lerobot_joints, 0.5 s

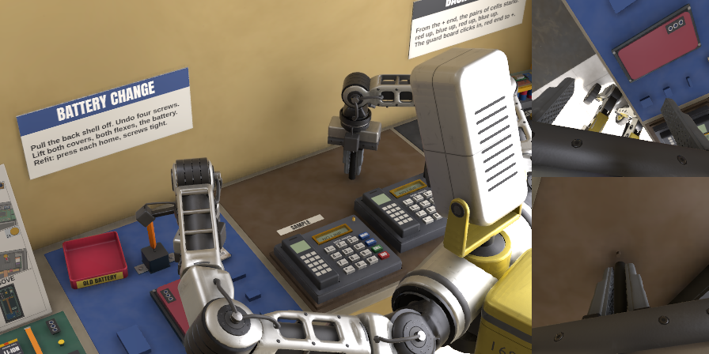R joints 104 51 -106 83 -81 86 -84, 506 -313 29, 0 0 -100, -91 -42 0, 14. L joints 132 56 -110 100 -65 101 -111, 410 280 186, 0 0 -100, 45 -89 0, 110. Torso joints 222. Base. Camera -405 1052 1235, 52 -61 -60, -77 -64 -1
{"right_j1.pos": 103.7, "right_j2.pos": 50.9, "right_j3.pos": -106.3, "right_j4.pos": 83.0, "right_j5.pos": -80.9, "right_j6.pos": 85.6, "right_j7.pos": -84.2, "right_grip.pos": 13, "left_j1.pos": 131.8, "left_j2.pos": 55.8, "left_j3.pos": -109.9, "left_j4.pos": 100.1, "left_j5.pos": -65.0, "left_j6.pos": 101.0, "left_j7.pos": -110.5, "left_grip.pos": 100, "t1.pos": 222.3, "forward.pos": 0.0, "left.pos": 0.0, "turn_left.pos": 0.0}

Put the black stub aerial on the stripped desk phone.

{"right_j1.pos": 109.3, "right_j2.pos": 51.0, "right_j3.pos": -104.6, "right_j4.pos": 90.5, "right_j5.pos": -78.1, "right_j6.pos": 90.4, "right_j7.pos": -99.6, "right_grip.pos": 0, "left_j1.pos": 131.9, "left_j2.pos": 55.7, "left_j3.pos": -109.8, "left_j4.pos": 99.9, "left_j5.pos": -64.8, "left_j6.pos": 101.3, "left_j7.pos": -110.6, "left_grip.pos": 100, "t1.pos": 220.0, "forward.pos": -0.1, "left.pos": 0.0, "turn_left.pos": 0.0}
